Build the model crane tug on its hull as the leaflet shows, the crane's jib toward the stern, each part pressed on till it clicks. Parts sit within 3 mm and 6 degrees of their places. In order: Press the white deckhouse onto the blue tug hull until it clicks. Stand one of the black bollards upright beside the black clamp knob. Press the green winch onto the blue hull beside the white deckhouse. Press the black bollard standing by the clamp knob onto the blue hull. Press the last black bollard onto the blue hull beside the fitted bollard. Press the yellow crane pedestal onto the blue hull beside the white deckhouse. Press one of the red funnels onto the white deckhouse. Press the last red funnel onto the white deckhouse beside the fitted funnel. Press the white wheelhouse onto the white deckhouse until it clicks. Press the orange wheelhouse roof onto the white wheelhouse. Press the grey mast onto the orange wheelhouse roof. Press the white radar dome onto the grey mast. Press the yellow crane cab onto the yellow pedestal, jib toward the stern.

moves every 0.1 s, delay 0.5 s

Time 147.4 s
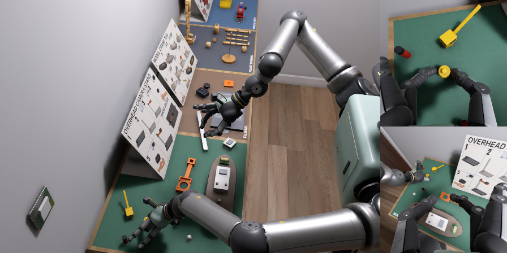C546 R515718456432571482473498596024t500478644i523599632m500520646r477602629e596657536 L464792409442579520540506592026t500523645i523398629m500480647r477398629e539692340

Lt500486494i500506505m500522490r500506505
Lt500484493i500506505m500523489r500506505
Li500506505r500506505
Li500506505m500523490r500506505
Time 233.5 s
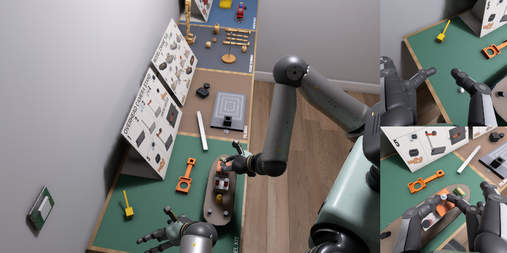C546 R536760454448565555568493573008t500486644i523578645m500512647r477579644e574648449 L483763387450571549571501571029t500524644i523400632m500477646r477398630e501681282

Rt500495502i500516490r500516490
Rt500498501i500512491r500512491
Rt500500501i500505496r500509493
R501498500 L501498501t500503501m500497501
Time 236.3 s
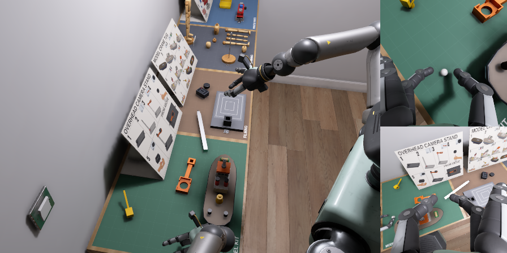C546 R538702492437571531543499590023t500479645i523598633m500520646r477602629e653645493 L504788393459579546580506560040t500530645i523400632m500472646r477398630e493693301

R501499498
hold
R500498498
hold
R501499499
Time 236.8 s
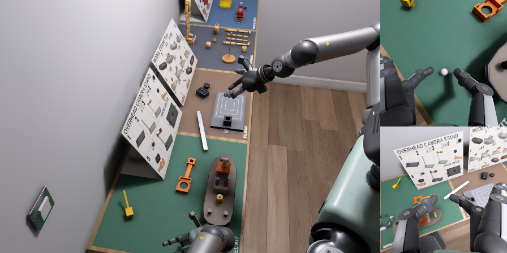C546 R538703492437571531542498591023t500479645i523598633m500520646r477602629e653645493 L504788393460579546580506560040t500530645i523400632m500472646r477398630e493693301

hold
L500501500t500496500i500497497m500503500
L500505500499501500500t500495500m500505500
L501508500
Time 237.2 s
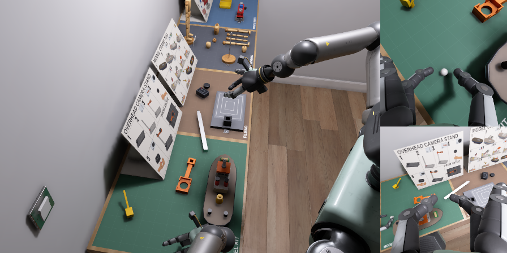C546 R538702491437571531542498591023t500479645i523598633m500520646r477602629e653645493 L504788393460579546580506560040t500530645i523400632m500472646r477398630e493693301

L501511500t500497499i500498498m500504499
L500510499t500494498i500501500m500508498r500505504
L500507499t500499500i500497497m500501500r500499500
L501504499t500497499i500497497m500504499r500501501
Lt500502501i500492493m500497501r500497498
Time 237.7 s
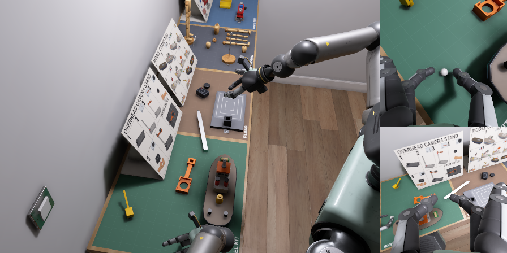C546 R538702491437571531542498591023t500479645i523598633m500520646r477602629e653645493 L504790393460580546580506559033t500526645i523400632m500476646r477398630e493694302

Lm500497501
L500500499i500496496
Lt500503502i500499499
Lt500499501m500503500
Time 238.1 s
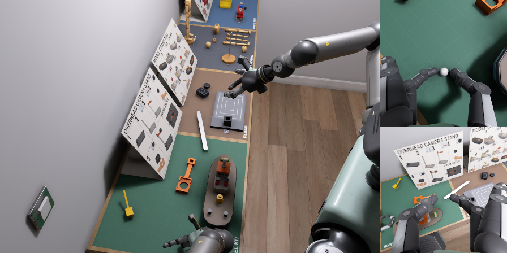C546 R538702491437571531542498591023t500479645i523598633m500520646r477602629e653645493 L504794393460579546580506559025t500523644i523403634m500480645r477399630e493697302

Lt500497500m500504500
Lt500496500m500504500
Lt500495500m500504500
Lm500504500
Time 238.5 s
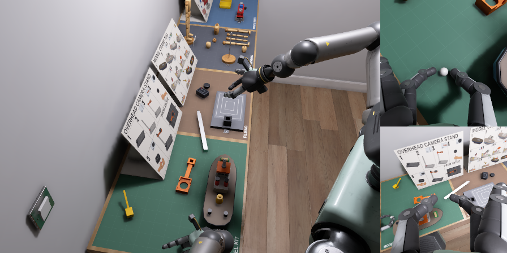C546 R538702491437571531542498591023t500479645i523598633m500520646r477602629e653645493 L504794393460579546580506559028t500523644i523398629m500477646r477397629e493697302

Lt500496500m500504500
Lt500495500m500504500
Lm500504500
Lt500495500m500504500
Lt500499499m500502499
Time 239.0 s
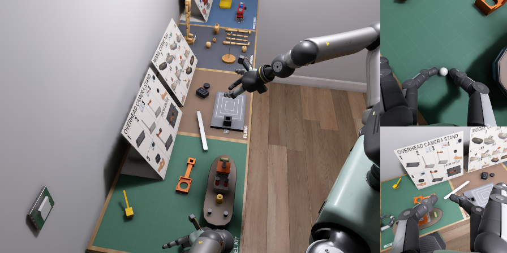C546 R538702491437571531542498591023t500479645i523598633m500520646r477602629e653645493 L504794393460579546580506559020t500520645i523398629m500482646r477397629e493697302

Lt500496498i500503502m500507497r500502502
Lt500494498i500506505m500510496r500506505
Lt500494498i500506505m500509497r500507506
Li500506505r500507505
Lt500494498i500506505r500506505
Li500507505r500507505
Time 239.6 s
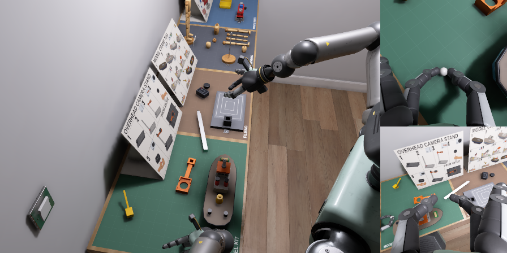C546 R538702491437571531542498591023t500479645i523598633m500520646r477602629e653645493 L504794393460579546580506559013t500516645i523398629m500486647r477397629e493697302

Li500507504r500507504
L500496499
L500489499i500506504r500506503
L501479501t500495498i500507504m500507497r500507504
